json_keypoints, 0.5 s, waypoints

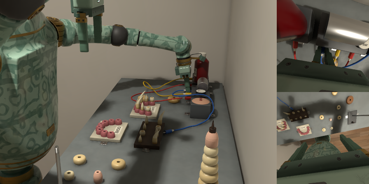R 335 -85 377, 0 0 -100, 0 -100 0, 110. L 592 530 47, 19 -1 -98, -1 -100 1, 12. Base. Camera 597 -896 542, -16 93 -34, 99 17 0
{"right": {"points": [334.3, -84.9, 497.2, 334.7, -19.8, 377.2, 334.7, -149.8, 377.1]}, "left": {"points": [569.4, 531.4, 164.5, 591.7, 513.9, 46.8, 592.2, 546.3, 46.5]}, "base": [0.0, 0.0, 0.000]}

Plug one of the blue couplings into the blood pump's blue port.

{"right": {"points": [338.3, -84.1, 496.1, 338.2, -19.1, 376.1, 338.2, -149.1, 376.1]}, "left": {"points": [572.6, 530.4, 163.1, 598.4, 519.3, 46.0, 598.6, 539.3, 45.9]}, "base": [0.4, 0.1, -0.002]}
